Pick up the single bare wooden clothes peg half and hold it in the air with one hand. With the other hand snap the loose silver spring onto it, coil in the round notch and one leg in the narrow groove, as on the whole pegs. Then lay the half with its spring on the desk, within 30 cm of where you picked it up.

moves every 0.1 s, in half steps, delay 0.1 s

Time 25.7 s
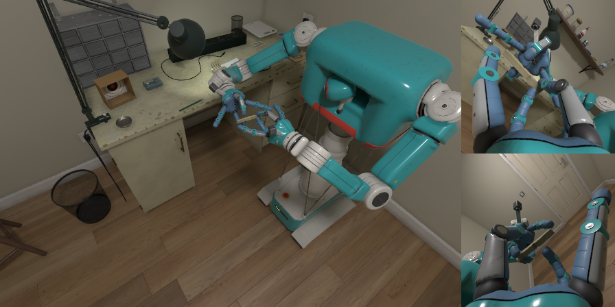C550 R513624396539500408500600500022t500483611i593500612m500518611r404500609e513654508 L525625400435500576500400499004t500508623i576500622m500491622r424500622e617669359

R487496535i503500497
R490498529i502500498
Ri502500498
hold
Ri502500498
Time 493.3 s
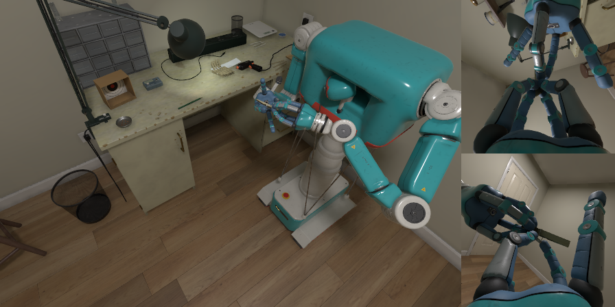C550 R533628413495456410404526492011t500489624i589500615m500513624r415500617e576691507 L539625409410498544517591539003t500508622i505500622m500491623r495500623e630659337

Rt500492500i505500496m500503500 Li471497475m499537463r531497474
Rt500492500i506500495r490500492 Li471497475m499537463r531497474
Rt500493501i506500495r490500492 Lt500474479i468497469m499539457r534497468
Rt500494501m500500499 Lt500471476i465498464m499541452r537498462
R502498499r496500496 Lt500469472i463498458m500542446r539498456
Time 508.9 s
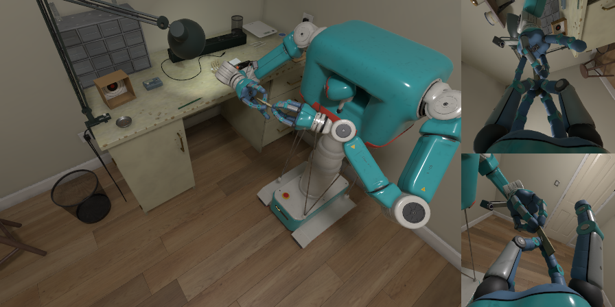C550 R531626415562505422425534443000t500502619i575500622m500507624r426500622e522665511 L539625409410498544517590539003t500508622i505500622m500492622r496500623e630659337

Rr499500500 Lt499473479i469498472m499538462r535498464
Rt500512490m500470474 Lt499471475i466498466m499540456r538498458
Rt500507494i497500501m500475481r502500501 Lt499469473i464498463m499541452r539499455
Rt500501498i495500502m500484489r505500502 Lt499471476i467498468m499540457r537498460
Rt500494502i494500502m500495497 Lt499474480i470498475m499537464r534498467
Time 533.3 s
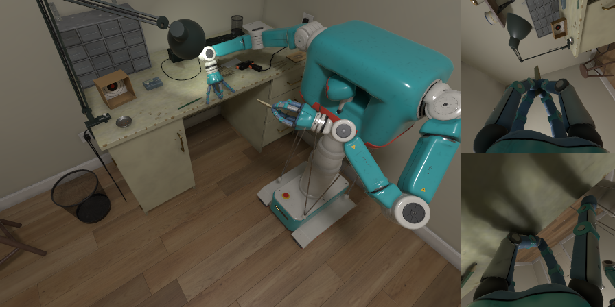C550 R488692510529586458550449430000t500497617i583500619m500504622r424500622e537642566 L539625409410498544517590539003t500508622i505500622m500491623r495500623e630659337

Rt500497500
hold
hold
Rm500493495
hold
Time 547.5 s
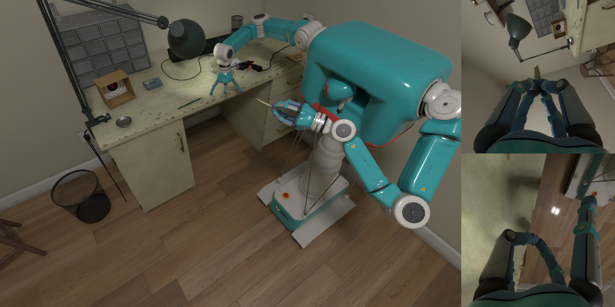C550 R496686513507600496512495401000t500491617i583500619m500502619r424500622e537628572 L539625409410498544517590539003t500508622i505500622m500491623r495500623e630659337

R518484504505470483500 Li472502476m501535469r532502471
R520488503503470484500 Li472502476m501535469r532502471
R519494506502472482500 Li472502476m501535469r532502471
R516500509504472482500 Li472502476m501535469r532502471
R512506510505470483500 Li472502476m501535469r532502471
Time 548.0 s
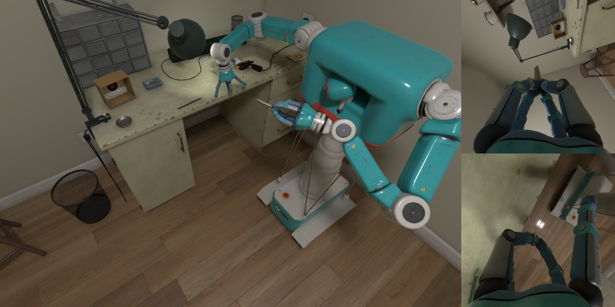C550 R501684514522598502535494407000t500491617i583500619m500502619r424500622e534626570 L539625409410498544517590539003t500508622i505500622m500491623r495500623e630659337

R509510514503472484500 Li472502476m501535469r532502471
R511512517503472484500 Li472502476m501535469r532502471
R511512517503472484500e485492488 Li472502476m501535469r532502471
R508510516503470484500e483486487 Li472502476m501535469r532502471
R509508518504470482500e485492488 Li472502476m501535469r532502471
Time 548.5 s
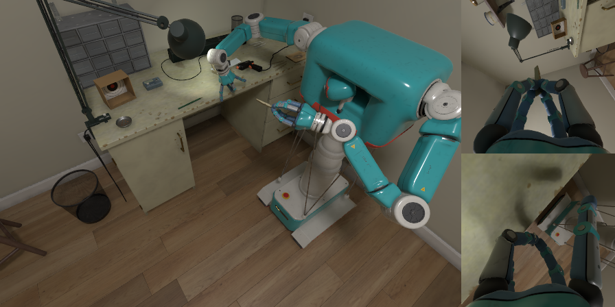C550 R504688518535592514561489422000t500491617i583500619m500502619r424500622e530626567 L539625409410498544517590539003t500508622i505500622m500491623r495500623e630659337

R507504514503478486500e488496490 Li472502476m501535469r532502471
R503500508 Li472502476m501535469r532502471
Li472502476m501535469r532502471
Li472502476m501535469r532502471
Li472502476m501535469r532502471
Li472502476m501535469r532502471
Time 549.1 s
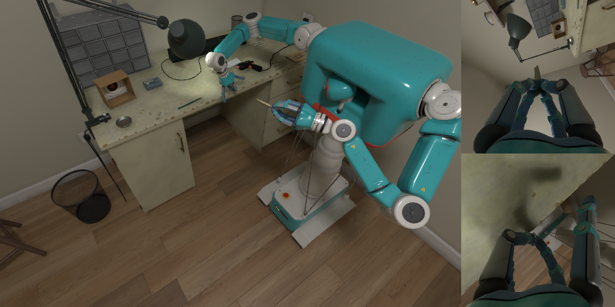C550 R505689520539590519568486428000t500491617i583500619m500502619r424500622e529625565 L539625409410498544517590539003t500508622i505500622m500491623r495500623e630659337

Li472502476m501535469r532502471
Li472502476m501535469r532502471
Li472502476m501535469r532502471
Li472502476m501535469r532502471
Li472502476m501535469r532502471
Li472502476m501535469r532502471
Li472502476m501535469r532502471
Li472502476m501535469r532502471
Li472502476m501535469r532502471
Li472502476m501535469r532502471
Li472502476m501535469r532502471
Li472502476m501535469r532502471
Li472502476m501535469r532502471
Li472502476m501535469r532502471
Li472502476m501535469r532502471
Li472502476m501535469r532502471
R500502500 Li472502476m501535469r532502471
R500506500 Li472502476m501535469r532502471
R503506501 Li472502476m501535469r532502471
R503506501 Li472502476m501535469r532502471
R500506500 Li472502476m501535469r532502471
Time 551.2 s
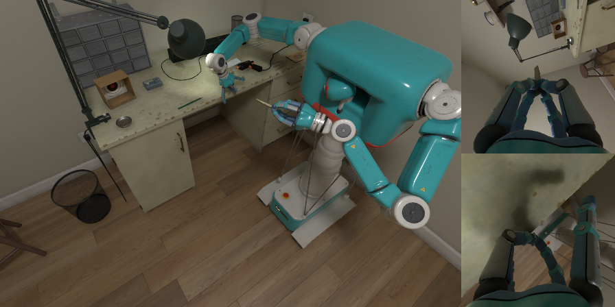C550 R505691520539590519568486428000t500491617i583500619m500502619r424500622e529626565 L539625409410498544517590539003t500508622i505500622m500491623r495500623e630659337

R500504500 Li472502476m501535469r532502471
R500502500 Li472502476m501535469r532502471
R503502501 Li472502476m501535469r532502471
Li472502476m501535469r532502471
R500500500 Li472502476m501535469r532502471
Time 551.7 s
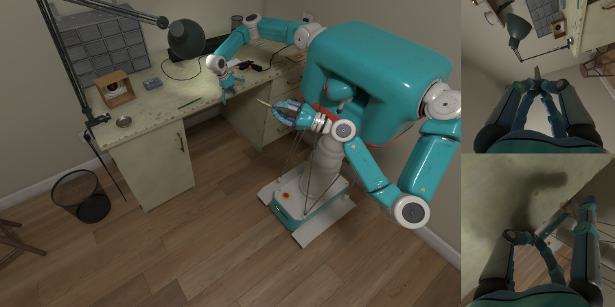C550 R505692520539590519568486428000t500491617i583500619m500502619r424500622e529627565 L539625409410498544517590539003t500508622i505500622m500491623r495500623e630659337

R500502500 Li472502476m501535469r532502471
Li472502476m501535469r532502471
R501502502 Li472502476m501535469r532502471
R501502502 Li472502476m501535469r532502471
R501502502 Li472502476m501535469r532502471
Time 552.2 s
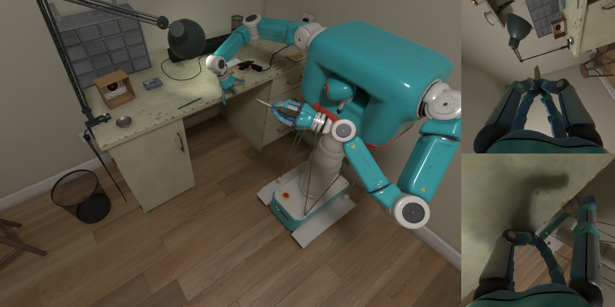C550 R505693520539590519568486428000t500492616i583500619m500502619r424500622e529627565 L539625409410498544517590539003t500508622i505500622m500491623r495500623e630659337

R500498500 Li472502476m501535469r532502471
Li472502476m501535469r532502471
R501498502 Lt501474480i472502476m501535469r532502471
Lt501474480i472502476m501535469r532502471
Lt501474480i472502476m501535469r532502471
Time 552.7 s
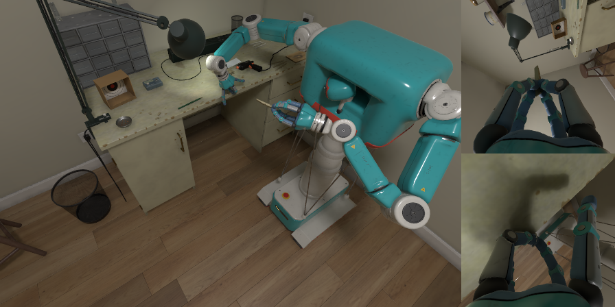C550 R505693520539590519568486428000t500492616i583500619m500502619r424500622e529627565 L539625409410498544517590539003t500508622i505500622m500491623r495500623e630659337

Lt501474480i472502476m501535469r532502471
Lt501474480i472502476m501535469r532502471
Lt501474480i472502476m501535469r532502471
Lt501474480i472502476m501535469r532502471
Lt501474480i472502476m501535469r532502471
Lt501474480i472502476m501535469r532502471
Lt501474480i472502476m501535469r532502471
Lt501474480i472502476m501535469r532502471
Lt501474480i472502476m501535469r532502471
Lt501474480i472502476m501535469r532502471
Lt501474480i472502476m501535469r532502471
R501498502 Lt501474480i472502476m501535469r532502471
R499498503 Lt501474480i472502476m501535469r532502471
R498496505 Lt501474480i472502476m501535469r532502471
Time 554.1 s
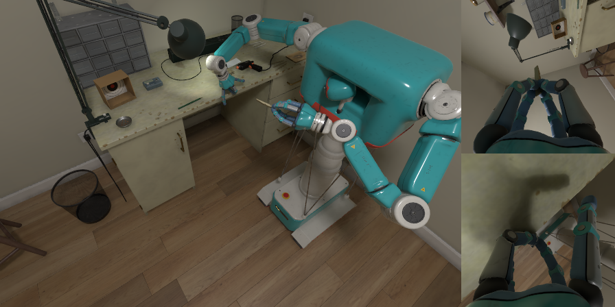C550 R505693520539590519568486428000t500492616i583500619m500502619r424500622e529627565 L539625409410498544517590539003t500508622i505500622m500491623r495500623e630659337

R498496505 Lt501474480i472502476m501535469r532502471
R498498505 Lt501474480i472502476m501535469r532502471
R496498508 Lt501474480i472502476m501535469r532502471
Lt501474480i472502476m501535469r532502471
R496498508 Lt501474480i472502476m501535469r532502471
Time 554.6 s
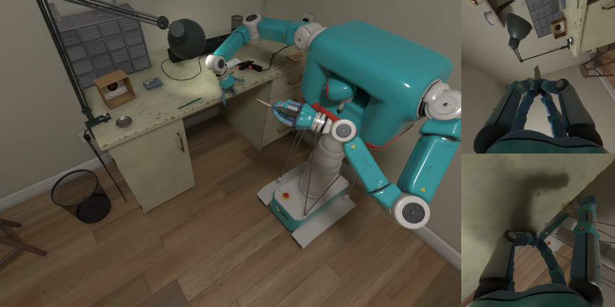C550 R504692521539590519568486428000t500494616i583500619m500502619r424500622e529627565 L539625409410498544517590539003t500508622i505500622m500491623r495500623e630659337

R498498505t500498502m500497499 Lt501474480i472502476m501535469r532502471
Rt500500502m500495498 Lt501474480i472502476m501535469r532502471
Rt500502502m500493497 Lt501474480i472502476m501535469r532502471
Rt500503502 Lt501474480i472502476m501535469r532502471
Rt500503501m500492496 Lt501474480i472502476m501535469r532502471
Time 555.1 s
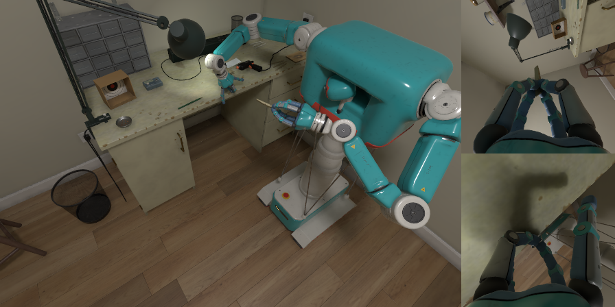C550 R504692522539590519568486428000t500494617i583500619m500501619r424500622e529626565 L539625409410498544517590539003t500508622i505500622m500491623r495500623e630659337

Rt500503500m500490495 Lt501474480i472502476m502535469r532502471
Rt500503500 Lt501474480i472502476m502535469r532502471
Rt500503500m500489494 Lt501474480i472502476m502535469r532502471
Rt500503500m500488493 Lt501474480i472502476m502535469r532502471
R503498501m500487492 Lt501474480i472502476m502535469r532502471
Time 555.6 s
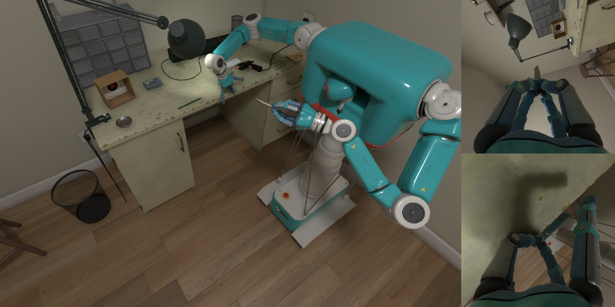C550 R504692522539590519568486428000t500497618i583500619m500503622r424500622e529626565 L539625409410498544517590539003t500508622i505500622m500491623r495500623e630659337

R503488501m500486491 Lt501474480i472502476m502535469r532502471
R498476501498502505500t500501500m500489493 Lt501474480i472502476m502535469r532502471
R495464498494504513500t500502500m500488493 Lt501474480i472502476m502535469r532502471
R491460493491508521500 Lt501474480i472502476m502535469r532502471
R486462490489510528500t500503499 Lt501474480i472502476m502535469r532502471
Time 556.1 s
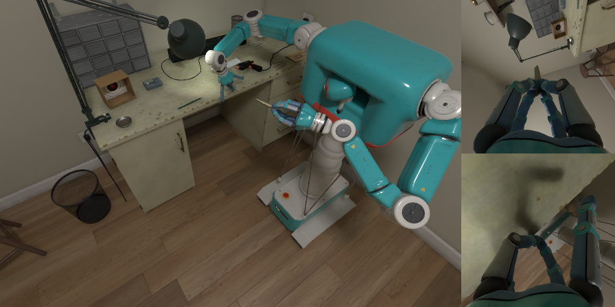C550 R503687522534593516567489426000t500496619i583500619m500502622r424500622e531619568 L539625409410498544517590539003t500508622i505500622m500491623r495500623e630659337

R478470491488512530500m500488492 Lt501474480i472502476m502535469r532502471
R471482496488512530500m500487492 Lt501474480i472502476m502535469r532502471
R465492502487510528500t500504498 Lt501474480i472502476m502535469r532502471
R457498511490510525500m500487491 Lt501474480i472502476m502535469r532502471
R450504521492508520500m500487491 Lt501474480i472502476m502535469r532502471
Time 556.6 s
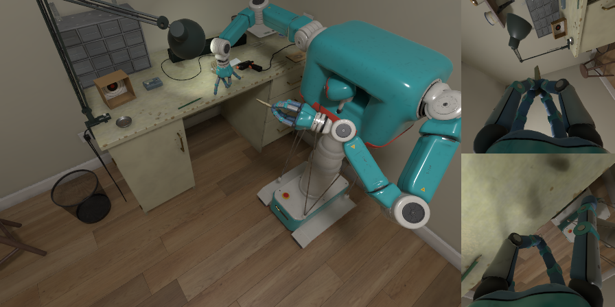C550 R495682520510599504561497421000t500496620i583500619m500502622r424500622e535610572 L539625409410498544517590539003t500508622i505500622m500491623r495500623e630659337

R445510524496504512500m500486491 Li472502476m502535468r532502471
R447514524498502505500 Li472502476m502535468r532502471
R456518520 Li472502476m502535469r532502471
R469518516 Li472502476m502535469r532502471
R483514511 Li472502476m502535469r532502471
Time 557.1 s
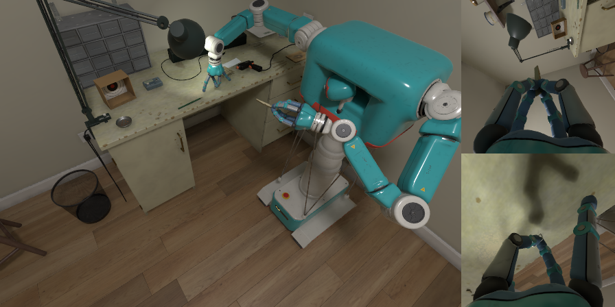C550 R480686527501600500558500418000t500496620i583500619m500502623r424500622e534616571 L539625409410498544517590539003t500508622i505500622m500491623r495500623e630659337

R493508505501500502500 Li472502476m502535469r532502471
R498504501 Li472502476m502535469r532502471
R500500500 Li472502476m502535469r532502471
Rt500505498 Li472502476m502535469r532502471
Li472502476m502535469r532502471
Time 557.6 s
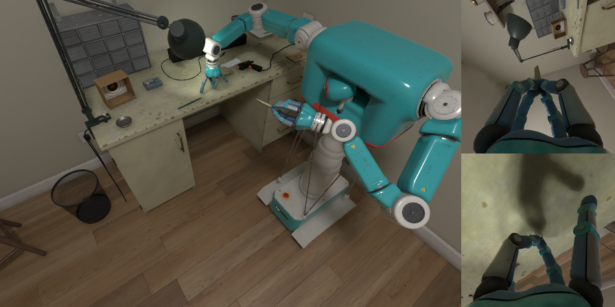C550 R479688527500600500558500418000t500496620i583500619m500502623r424500622e534617571 L539625409410498544517590539003t500508622i505500622m500491623r495500623e630659337

Li472502476m502535469r532502471
Rm500486490 Li472502476m502535469r532502471
R501500502m500485490 Lt501474479i472502476m502535469r532502471
R501504502 Lt501474479i471502476m502535469r532502471
R503508501 Li471502476m502535469r532502471
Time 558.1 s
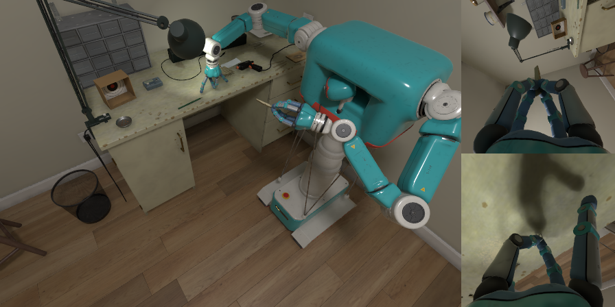C550 R479688528500600500558500418000t500496620i583500619m500503623r424500622e534618571 L539625409410498544517590539003t500508622i505500622m500491623r495500623e630659337

R502506499t500505497 Lt501474480i471502476m502535469r532502472
R500506500 Lt501474480i472502476m502535469r532502472
R500506500 Li471502476m502535469r532502471
R501504502 Lt501474479i472502476m502535469r532502471
R501502502 Lt501474479i471502476m502535469r532502471
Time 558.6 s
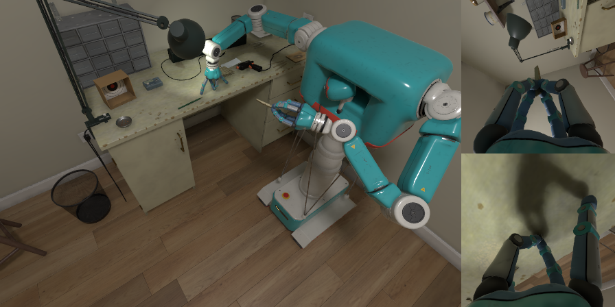C550 R479691527500600500558500418000t500496620i583500619m500502623r424500622e534619571 L539625409410498544517590539003t500508622i505500622m500491623r495500623e630659337

R501498502 Lt501474479i471502476m502535469r532502471
Li471502476m502535469r532502471
R502498499 Li471502476m502535469r532502471
Li471502476m502535469r532502471
Li471502476m502535469r532502471
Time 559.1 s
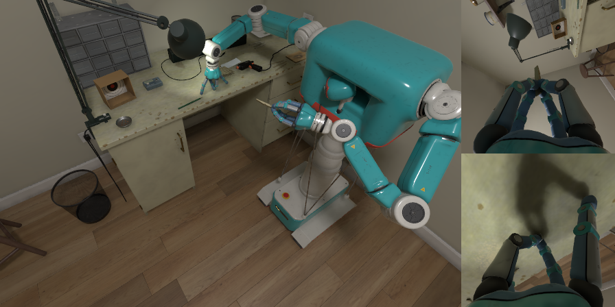C550 R479690527500600500558500418000t500497620i583500619m500502623r424500622e534619571 L539625409410498544517590539003t500508622i505500622m500491623r495500623e630659337

Li471502476m502535469r532502471
R501498502t500501500i504500497m500495495r491500495 Li471502476m502535469r532502471
R501496502t500496502i509500493m500503500r488500493 Lt501474480i471502476m502535469r532502472
Rt500488502i508500494m500511500r484500490 Lt501474480i471502476m502535469r532502472
Rt500483503i508500494m500514501r488500492 Li471502476m502535469r532502471
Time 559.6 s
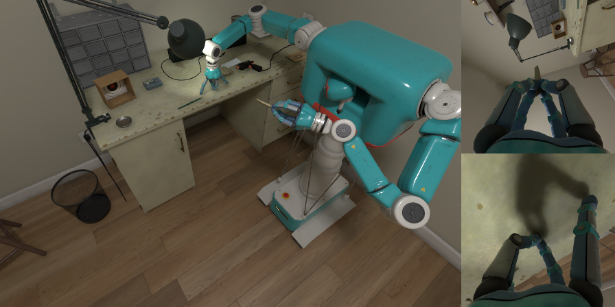C550 R479690527500600500558500418000t500496620i584500618m500503622r419500619e534619571 L539625409410498544517590539003t500508622i505500622m500491623r495500623e630659337

Rt500484502i511500491m500512500r491500493 Lt501474479i471502476m502535469r532502471
Rt500492501m500506500r494500495 Lt501474479i471502476m502535469r532502471
Rt500502500 Lt501474479i471502476m502535469r532502471
Rt500506500i505500496m500500501 Lt501474480i471502476m502535469r532502472
Lt501474480i471502476m502535469r532502472
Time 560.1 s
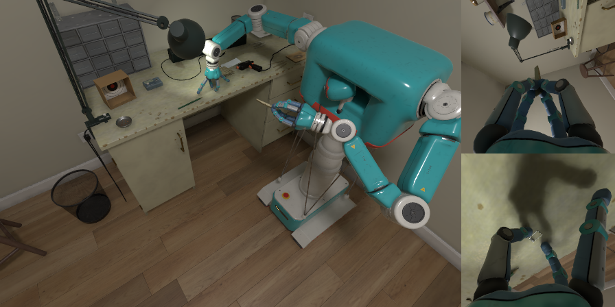C550 R479690527500600500558500418023t500479623i593500611m500515623r405500609e534619571 L539625409410498544517590539003t500508622i505500622m500491623r495500623e630659337

Rt500503500i503500497 Lt501474479i471502476m502535469r532502471
Ri501500499m500499500 Lt501474479i471502476m502535469r532502471
Lt501474479i471502476m502535469r532502471
Lt501474480i471502476m502535469r532502472
Lt501474480i471502476m502535469r532502472
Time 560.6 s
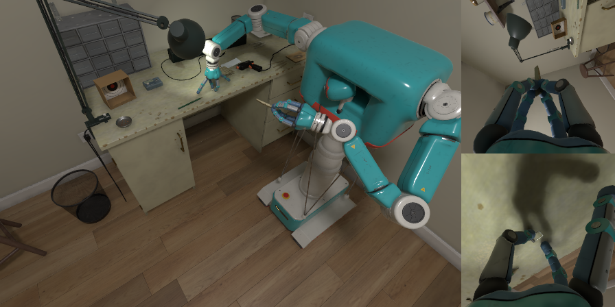C550 R479690527500600500558500418016t500485623i596500609m500515623r404500609e534619571 L539625409410498544517590539003t500508622i505500622m500491623r495500623e630659337

Lt501474479i471502476m502535469r532502471
R500494500 Lt501474479i471502476m502535469r532502471
R502486499 Lt501474479i471502476m502535469r532502471
R502478499 Lt501474480i471502476m502535469r532502472
R501474502 Lt501474480i471502476m502535469r532502472
R500478500 Lt501474479i471502476m502535469r532502471
R502488499 Lt501474479i471502476m502535469r532502471
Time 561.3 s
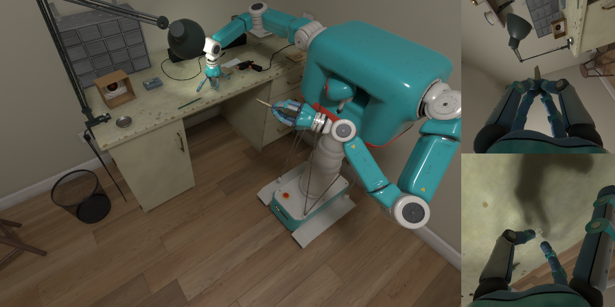C550 R479687527500600500558500418016t500485623i596500609m500515623r404500609e534616571 L539625409410498544517590539003t500508622i505500622m500491623r495500623e630659337

Lt501474479i471502476m502535469r532502471
Lt501474480i471502476m502535469r532502472
Lt501474480i471502476m502535469r532502472
Rt500498501m500502501 Lt501474480i471502476m502535469r532502472
Rt500485504m500515504 Lt501474479i471502476m502535469r532502471
Rt500465505m500535505 Lt501474479i471502476m502535469r532502471
Rt500451501m500550501 Lt501474479i471502476m502535469r532502471
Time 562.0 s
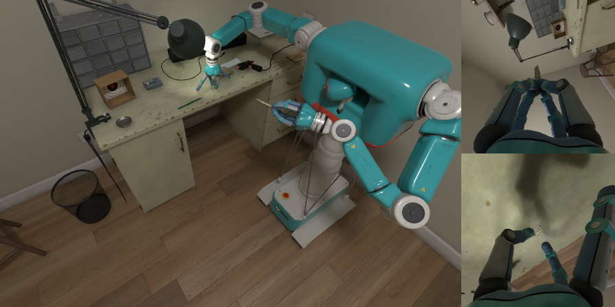C550 R479685527500600500558500418042t500471627i596500609m500527627r404500609e534615571 L539625409410498544517590539003t500508622i505500622m500491623r495500623e630659337

Rt500458497m500546496 Lt501474480i471502476m502535469r532502472
Rt500472494 Lt501474480i471502476m502535469r532502472
Lt501474480i471502476m502535469r532502472
Rt500495498 Lt501474479i471502476m502535469r532502471
Lt501474479i471502476m502535469r532502471
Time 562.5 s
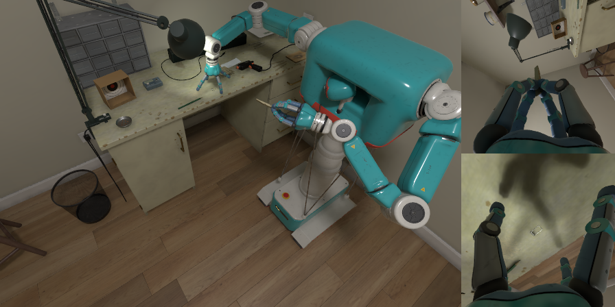C550 R479685527500600500558500418126t500428623i596500609m500572624r404500609e534615571 L539625409410498544517590539003t500508622i505500622m500491623r495500623e630659337

Rt500506501m500496500 Lt501474479i471502476m502535469r532502471
Rt500513500m500488500 Lt501474480i471502476m502535469r532502472
R499498503 Lt501474480i471502476m502535469r532502472
Rt500510499m500490499 Lt501474480i471502476m502535469r532502471
R500498500t500506499m500490499 Lt501474479i471502476m502535469r532502471
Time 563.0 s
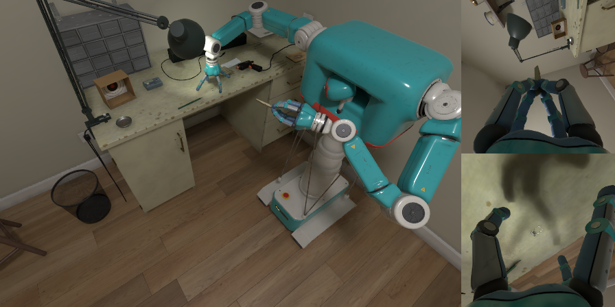C550 R478685528500600500558500418108t500439623i596500609m500561624r404500609e534615571 L539625409410498544517590539003t500508622i505500622m500491623r495500623e630659337

R500500500t500505500m500489500 Lt501474479i471502476m502535469r532502471
R500500500500502500500t500505500m500488500 Lt501474480i471502476m502535469r532502472
Rt500506500m500488499 Lt501474480i471502476m502535469r532502472
R498498501t500507500m500488496 Lt501474480i471502476m502535469r532502471
Rt500508500m500488492 Lt501474479i471502476m502535469r532502471
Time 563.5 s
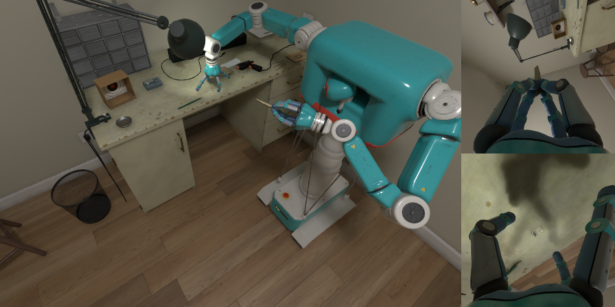C550 R478686527500600500557500418084t500448623i596500609m500545623r404500609e534616571 L539625409410498544517590539003t500508622i505500622m500491623r495500623e630659337

R500500500t500508500m500486489 Lt501474479i471502476m502535469r532502471
R500500500t500508498m500488491 Lt501474479i471502475m502535469r532502471
R500498500498502501500t500508496m500489495 Lt501474479i471502475m502535469r532502471
R499498503t500510492m500489498 Lt501474480i471502476m502535469r532502471
Rt500512490m500489500 Lt501474480i471502476m502535469r532502471
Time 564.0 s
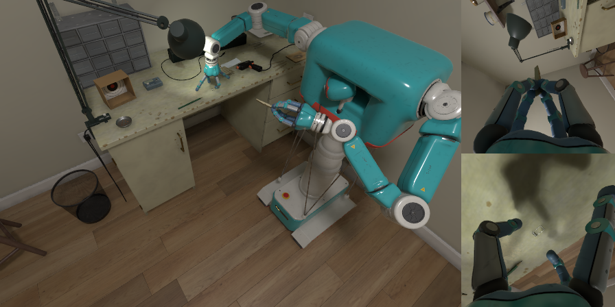C550 R478686528500600500556500417050t500462619i596500609m500526611r404500609e534616571 L539625409410498544517590539003t500508622i505500622m500491623r495500623e630659337

R500500500t500512492m500495500 Lt501474480i471502476m502535469r532502472
R499500498t500509495m500495500 Lt501474479i471502475m502535469r532502471
Rt500506498 Lt501474479i471502475m502535469r532502471
Rt500505500 Lt501474479i471502475m502535469r532502471
R501500502500502500500t500505500 Lt501474480i471502476m502535469r532502471
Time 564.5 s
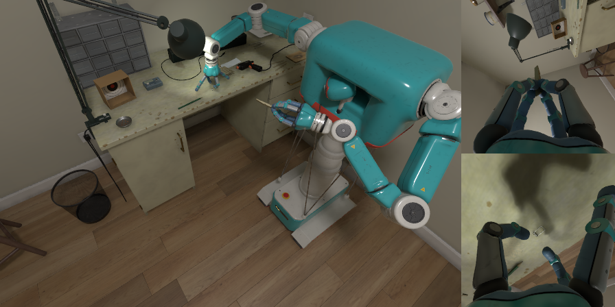C550 R477687527500600500556500417029t500476611i596500609m500518611r404500609e534617571 L539625409410498544517590539003t500508622i505500622m500491623r495500623e630659337

Rt500505500 Lt501474480i471502476m502535469r532502471
R498498501t500503499i499500501m500496498r501500501 Lt501474479i471502475m502535469r532502471
R498498501t500503500i500500499m500500499r499500500 Lt501474479i471502475m502535469r532502471
R500500500t500501499i499500500m500497498r501500500 Lt501474479i471502475m502535469r532502471
Rt500504498i497500503m500495497r503500502 Lt501474479i471502475m502535469r532502471
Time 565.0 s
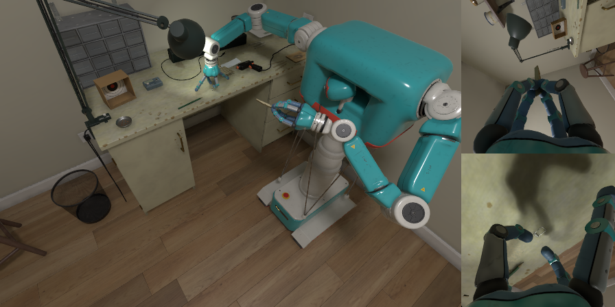C550 R477687527500600500556500417022t500481611i595500609m500516610r404500609e534618571 L539625409410498544517590539003t500508622i505500622m500491623r495500623e630659337

R500498500t500501500i501500499m500502501r499500499 Lt501474479i471503475m502535469r532502471
R498498501m500503502r498500498 Lt501474479i471503475m502535469r532502471
R498498501500502500500r498500498 Lt501474479i471503475m502535469r532502471
R500498500r497500497 Lt501474479i471503475m502535469r532502471
R500500500i502500498r498500498 Lt501474479i471503475m502535469r532502471
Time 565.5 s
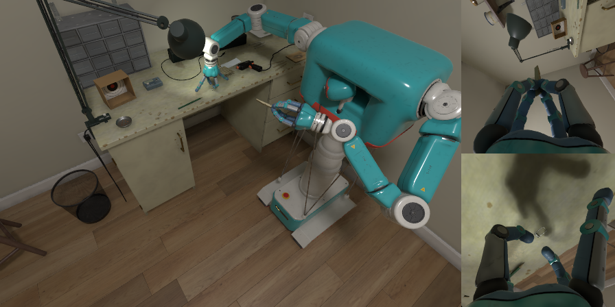C550 R477687527500600500555500416022t500482611i593500612m500517611r408500612e533618570 L539625409410498544517590539003t500508622i505500622m500491623r495500623e630659337

Ri502500498r498500498 Lt501474479i471503475m502535469r532502471
Ri502500498 Lt501474479i471503475m502535469r532502471
R500498500i502500498r498500498 Lt501474479i471503475m502535469r532502471
R498498501i502500498 Lt501474479i471503475m502535469r532502471
R499500503500502500500i502500498 Lt501474479i471503475m502535469r532502471
R501506502 Lt501474479i471503475m502535469r532502471
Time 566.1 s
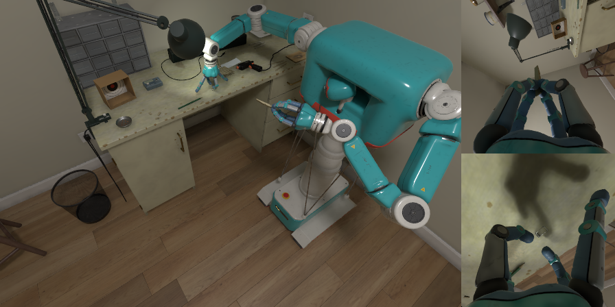C550 R476688527500600500555500416022t500482611i591500613m500518611r410500614e533619570 L539625409410498544517590539003t500508622i505500622m500491623r495500623e630659337

R502512499 Lt501474479i471503475m502535469r532502471
R502512499i504500497 Lt501474479i471503475m502535469r532502471
R500510500 Lt501474479i471503475m502535469r532502471
R500508500 Lt501474479i471503475m502535469r532502471
R500508500i503500497 Lt501474479i471503475m502535469r532502471
